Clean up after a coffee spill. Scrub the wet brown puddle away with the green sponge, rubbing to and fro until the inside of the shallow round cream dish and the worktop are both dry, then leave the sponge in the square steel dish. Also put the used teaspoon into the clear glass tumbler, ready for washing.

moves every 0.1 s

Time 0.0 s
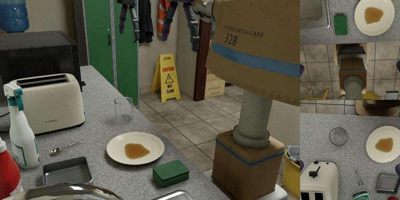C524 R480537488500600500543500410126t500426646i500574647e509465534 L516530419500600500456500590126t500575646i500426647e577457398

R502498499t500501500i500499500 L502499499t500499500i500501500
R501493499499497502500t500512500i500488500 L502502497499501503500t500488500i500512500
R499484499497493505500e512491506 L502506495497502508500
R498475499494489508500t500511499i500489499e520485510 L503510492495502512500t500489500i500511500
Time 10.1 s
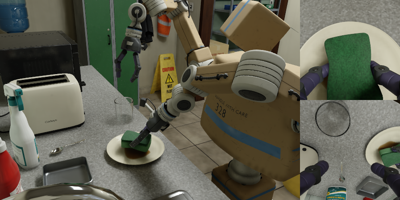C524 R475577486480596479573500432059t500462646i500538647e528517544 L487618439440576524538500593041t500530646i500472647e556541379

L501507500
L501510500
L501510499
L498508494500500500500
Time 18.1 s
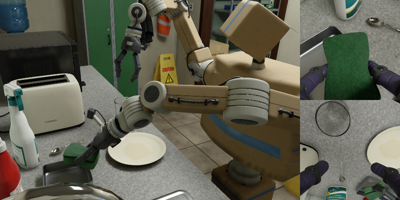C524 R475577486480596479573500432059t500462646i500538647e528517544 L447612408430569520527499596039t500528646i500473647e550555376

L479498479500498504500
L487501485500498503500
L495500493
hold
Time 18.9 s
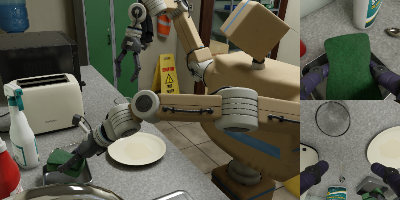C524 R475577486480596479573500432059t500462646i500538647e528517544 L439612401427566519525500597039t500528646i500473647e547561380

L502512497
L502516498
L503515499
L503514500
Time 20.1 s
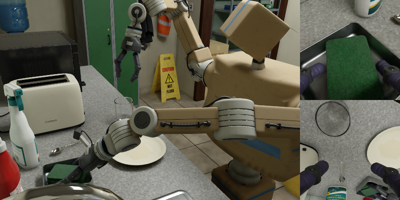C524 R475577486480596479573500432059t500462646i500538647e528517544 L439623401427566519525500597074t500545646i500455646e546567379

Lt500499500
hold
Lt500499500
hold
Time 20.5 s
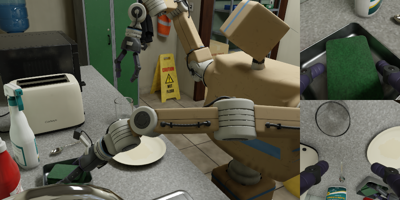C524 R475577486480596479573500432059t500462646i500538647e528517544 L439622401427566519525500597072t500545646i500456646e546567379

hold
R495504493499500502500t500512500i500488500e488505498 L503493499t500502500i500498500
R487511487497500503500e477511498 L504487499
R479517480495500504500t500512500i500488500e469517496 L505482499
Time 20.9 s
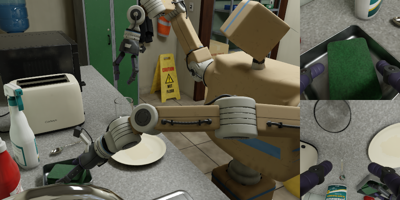C524 R472580483478595477573500432044t500470646i500531647e523519544 L440620400427566519525500597074t500546646i500455646e547565378

R472522475494500506500t500511500i500488500e468518493 L507478498
R468525471493500506500t500508498i500488497e471517489 L519477493501499500500
R468526469493500507500t500504500i500496500e469520488 L533478488
R468526469493500508500t500508497i500488496e468524487 L542482484
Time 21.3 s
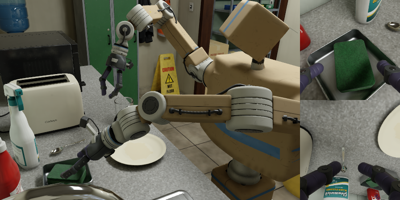C524 R458591471471591469573500432022t500480645i500518645e510527540 L447611398426565518524500597075t500546646i500454646e552555368

R466527469492500508500t500517494i500476490 L548485482500501499500
R466527470492500507500t500503500i500495499 L549488483
R466526470492500507500t500494503i500508504 L548488483
R466527470492500508500 L548488482
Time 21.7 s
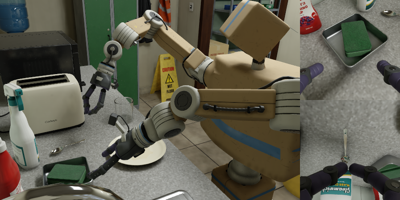C524 R442603458463584460573500432007t500486644i500509643e499536532 L467606390426565518524500597075t500546646i500454646e566545351

R466527470492500508500 L549488482
R471526473493500507500i500504501e480530482 L548488482
R477525479493500506500e481533487 L548488482
R486522488495500505500e486528494 L548489482
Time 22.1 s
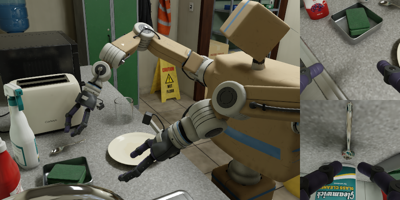C524 R428616446456576452573500432021t500481646i500519647e491548525 L488600382426565519524500597076t500546646i500454646e584541338

R495517495497500503500 L547489483
R499509499498500502500 L544489485e541498485
R501502500 L538491486
L528493490
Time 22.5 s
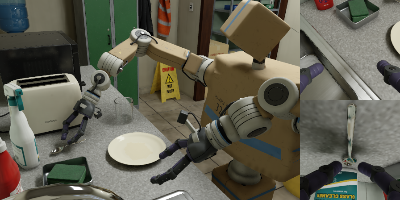C524 R427621445453573450573500432022t500481646i500519647e489552525 L506596375426565519524500597076t500546646i500454646e603540331

L519495493
L509497497
hold
hold
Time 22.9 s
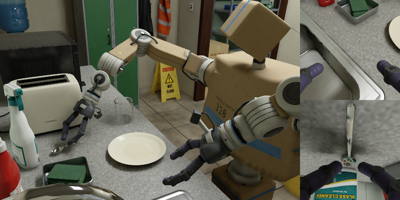C524 R427621445453573450573500432022t500481646i500519647e489553525 L511595373427566519525499597076t500546646i500454646e608541329

L501499500
R501498501
R501498502
R500498502
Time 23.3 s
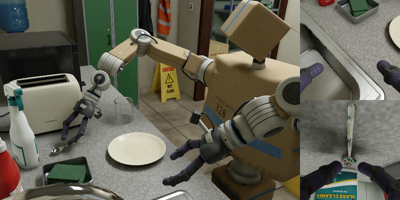C524 R426621445453573450573500432022t500481646i500519647e489552525 L511595372427566519525499597076t500546646i500454646e608541329

hold
hold
hold
R501500501
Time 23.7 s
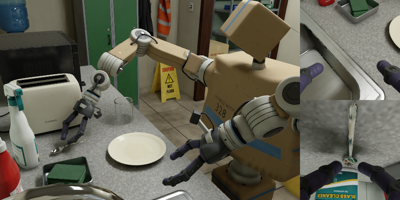C524 R426621445453573450573500432022t500481646i500519647e489552525 L511595372427566519525499597076t500546646i500454646e608541329

R501502501
R502504501
R502504501
R501504500
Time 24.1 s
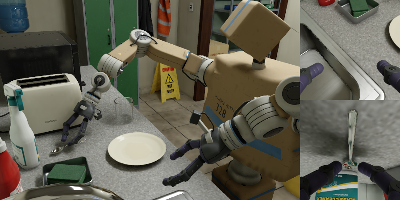C524 R426623445453573450573500432022t500481646i500519647e488553525 L511595372427566519525499597076t500546646i500454646e608541329

R501504500
R501503500
R501503501
R501503501
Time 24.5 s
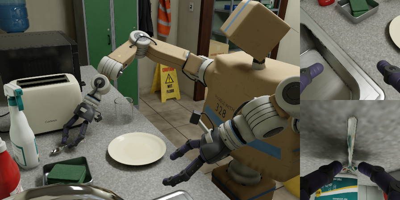C524 R426625445453573450573500432022t500481646i500519647e488554525 L511595372427566519525499597076t500546646i500454646e608541329

R501502501
R501502501
R501502501
R501501501
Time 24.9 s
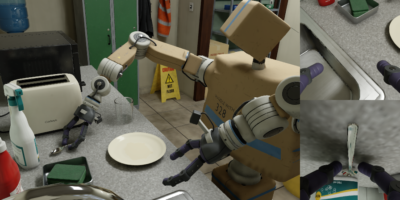C524 R426627445453573450573500432022t500481646i500519647e488555525 L511595372427566519525499597076t500546646i500454646e608541329

R502501500
R502501500
R501498501
hold
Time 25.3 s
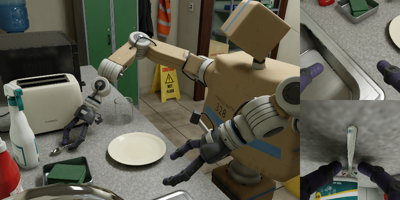C524 R426627445453573450573500432022t500481646i500519647e487555525 L511595372427566519525499597076t500546646i500454646e608541329

hold
hold
hold
hold
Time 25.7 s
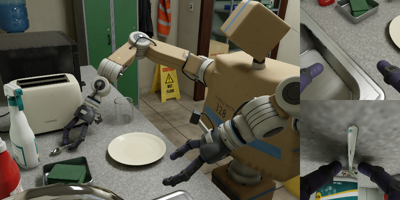C524 R426627445453573450573500432022t500481646i500519647e487555525 L511595372427566519525499597076t500546646i500454646e608541329

Rt500505500i500495500
hold
Rt500505500i500494500
Rt500505500i500494500
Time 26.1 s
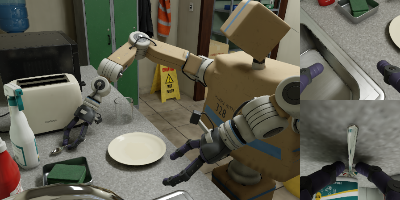C524 R426627445453573450573500432013t500485646i500514647e488555525 L511595372427566519525499597076t500546646i500454646e608541329

Rt500505500i500494500
Rt500505500i500494500
Rt500505500i500494500
Rt500501499i500498499
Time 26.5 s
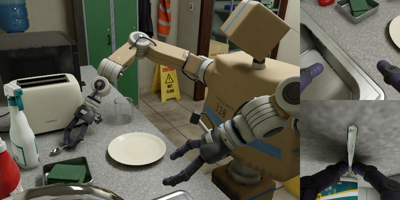C524 R426627445453573450573500432003t500490647i500509648e488555525 L511595372427566519525499597076t500546646i500454646e608541329

Rt500504498i500493497
R501499500t500506497i500491495
R501498500
R502494501
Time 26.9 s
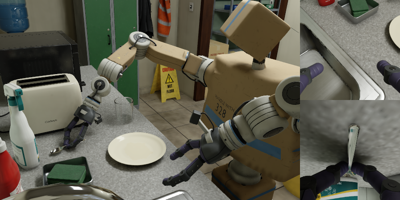C524 R426627445453573450573500432001t500490646i500508646e487555525 L511595372427566519525499597076t500546646i500454646e608541329

R502488501500501500500
R501484501
R501483500
R501484500
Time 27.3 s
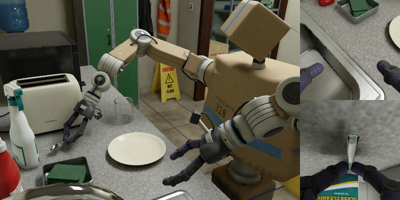C524 R426621445453573451573500431001t500491646i500508646e489552525 L511595372427566519525499597076t500546646i500454646e608541329

R501487501
hold
R501497500
hold
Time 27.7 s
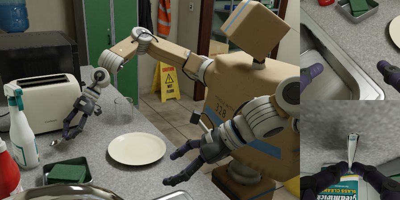C524 R426618445453573451573500431001t500491646i500508646e489551525 L511595372427566519525499597076t500546646i500454646e608541329

hold
hold
hold
R507494507499504496500
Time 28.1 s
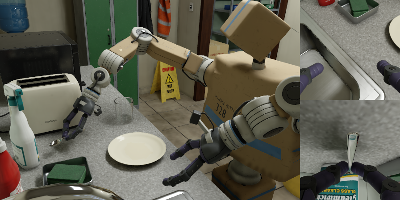C524 R426618445453573451573500431001t500491646i500508646e489551525 L511595372427566519525499597076t500546646i500454646e608541329

R513490514499508491500
R517487518499510489500
R519486519499511487500
R519486521499512486500
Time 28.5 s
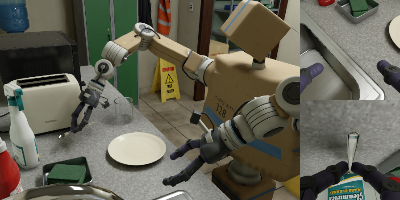C524 R433614452458579455561488422001t500491646i500508646e492546530 L511595372427566519525499597076t500546646i500454646e608541329

R519486521499512486500
R519486521499512486500
R519486521499513485500
R520486521500512485500
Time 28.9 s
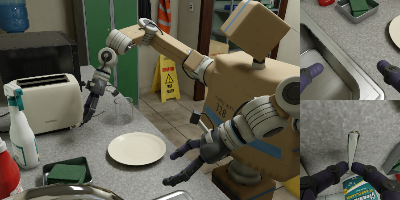C524 R442608461468586460541475412001t500491646i500508646e495542535 L511595372427566519525499597076t500546646i500454646e608541329

R520486521500512486500
R519486521499512486500
R519486521499512486500e504498508
R519485521499512486500
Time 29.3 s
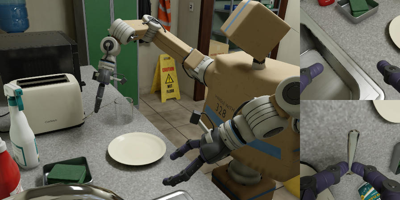C524 R450603470479591463519467408001t500491646i500508646e499540540 L511595372427566519525499597076t500546646i500454646e608541329

R519486521499512486500
R519486520500512486500
R520487520500512485500e509491505
R520487521499512485500e512488506
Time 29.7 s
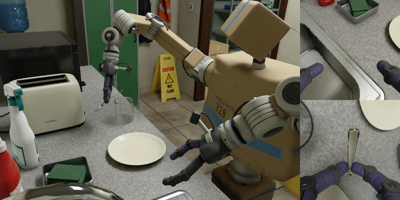C524 R459597479492593464494464407001t500491646i500508646e502538545 L511595372427566519525499597076t500546646i500454646e608541329

R519486521499512486500e513488507
R519486521499512486500e513489507
R519487521499512486500e512491506
R519487521500512486500e512491505
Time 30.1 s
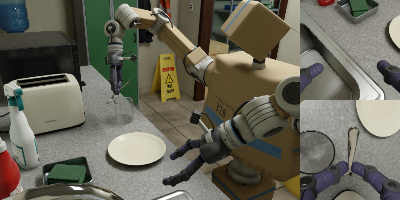C524 R467592488504592462470465411001t500491646i500508646e509533550 L511595372427566519525499597076t500546646i500454646e608542329

R519487521500512486500e513490505
R518488520499512486500e512492505
R517490518499512486500e510494504
R512495512499509489500e505496501
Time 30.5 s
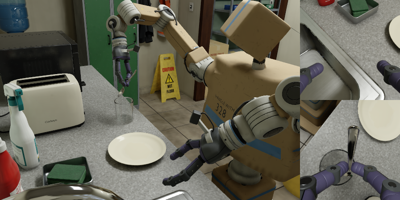C524 R475587497516590458447472420001t500491646i500508646e515531553 L511595373427566519525499597076t500546646i500454646e608542329

R506500505500506492500e500499498
R502501502
R501500500501501499500
R502499500
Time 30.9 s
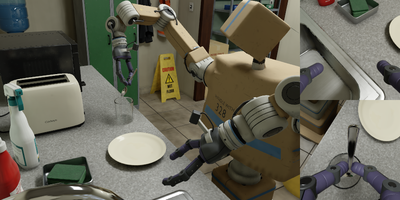C524 R476587498520588457440476423001t500491646i500508646e515530553 L510595372427566519525499597076t500546646i500454646e608542329

R502498500500500500500
R501499500
R500506500
R500513500
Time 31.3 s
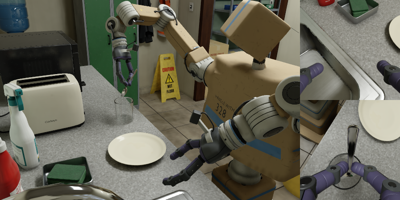C524 R476589498520588457440477423001t500491646i500508646e514531554 L511595372427566519525499597076t500546646i500454646e608541329

R499517500
R499519500
R499520500
R499519499
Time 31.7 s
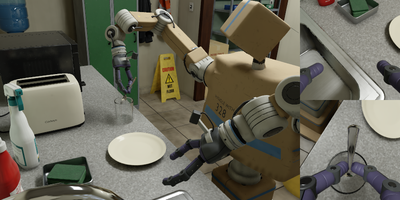C524 R475597498520588457441477423001t500491646i500508646e512536557 L511595373427566519525499597076t500546646i500454646e608542329

R499516499
R499511500t500505498i500494498
R500505500t500502499i500498499
R501501500t500499500i500501500
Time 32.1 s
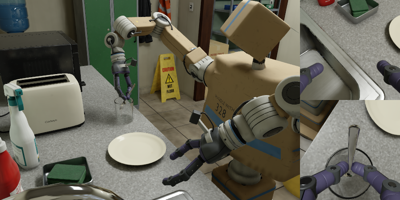C524 R474603498520588457440477423002t500490646i500509647e510539558 L511595373427566519525499597076t500546646i500454646e608541329

Rt500496500i500503500
Rt500495500i500505500
Rt500491500i500509500
Rt500494500i500507500
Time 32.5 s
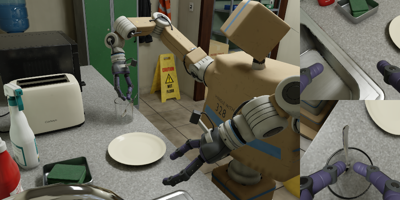C524 R474603498520588457440476423012t500485646i500514647e510539558 L511595373427566519525499597076t500546646i500454646e608541329

hold
hold
hold
hold
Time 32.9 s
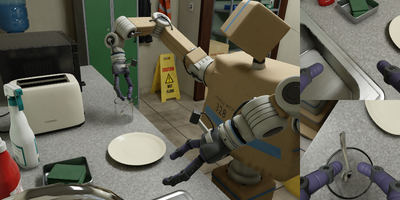C524 R474603498520588457440476423020t500481646i500518647e510539558 L511595373427566519525499597076t500546646i500454646e608541329

hold
hold
hold
R502499499
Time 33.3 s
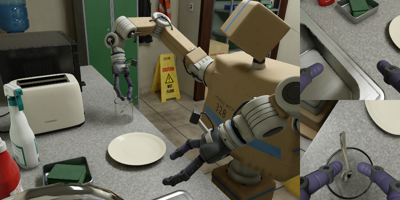C524 R474603498520588457440476423020t500481646i500518647e510539558 L511595373427566519525499597076t500546646i500454646e608541329

hold
hold
hold
R501496501t500488500i500512500
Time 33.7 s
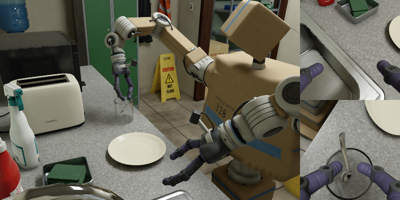C524 R474603497520588457440476423020t500481646i500518647e510539558 L511595373427566519525499597076t500546646i500454646e608541329

R501494501t500485500i500515500
R501493500500501501500
R501492500
R502491501t500496500
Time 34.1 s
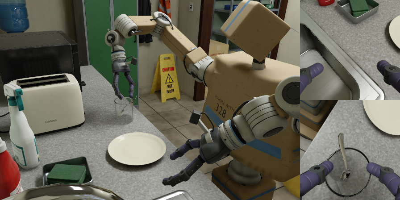C524 R474601498519588457440476424048t500467646i500532647e511538558 L511595372427566519525499597076t500546646i500454646e608541329

R501489501t500499500
R500481502
R500472503
R501466503
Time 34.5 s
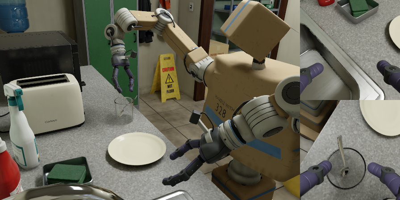C524 R474593499519588457440476424050t500466646i500533647e513534555 L511595373427566519525499597076t500546646i500454646e608541329

R500464503
R500471502e509478478
R501479501e508483483
R501489501
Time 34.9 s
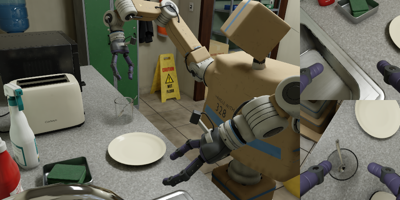C524 R473581500519588457440476424050t500466646i500533647e517525548 L511595372427566519524499597076t500546646i500454646e607541329

hold
hold
hold
hold
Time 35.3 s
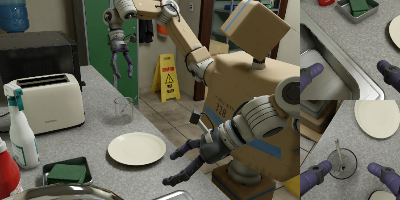C524 R473580500519588457440476424050t500466646i500533647e518524547 L511595372427566519525499597076t500546646i500454646e607541329

hold
hold
hold
hold
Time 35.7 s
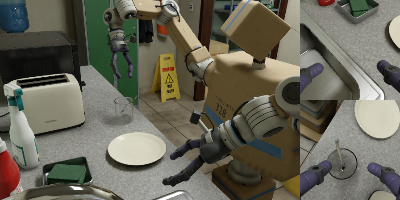C524 R473580500519588457440476424050t500466646i500533647e518524547 L511595372427566519525499597076t500546646i500454646e608541329

hold
hold
hold
hold
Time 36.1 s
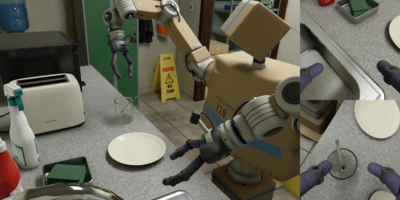C524 R473580500519588457440476424050t500466646i500533647e518524547 L511595372427566519525499597076t500546646i500454646e608541329

done
